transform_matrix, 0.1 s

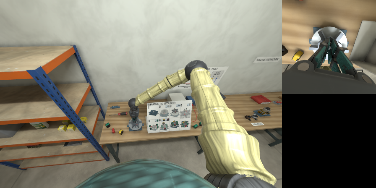R 654 -66 85, 0 0 -100, -32 -95 0, 7. Base. Camera 133 -18 879, 73 -15 -66, -21 -98 0
matrix: 0.946 -0.324 -0.001 0.654 -0.324 -0.946 -0.003 -0.066 0.000 0.003 -1.000 0.085; gripper: 0.007
base: 0.000 0.000 0.000

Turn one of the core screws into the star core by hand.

matrix: 0.707 -0.707 -0.002 0.656 -0.707 -0.707 -0.002 -0.062 0.000 0.003 -1.000 0.084; gripper: 0.000
